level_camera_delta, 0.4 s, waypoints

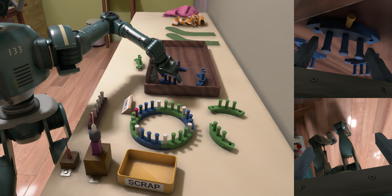R -611 327 424, 0 100 0, -98 0 -17, 110. L 110 502 1018, 39 81 44, -75 -1 66, 85. Base. Camera 554, 0 52 86, 100 0 0

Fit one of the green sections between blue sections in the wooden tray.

L501457495499499500500 B500500500
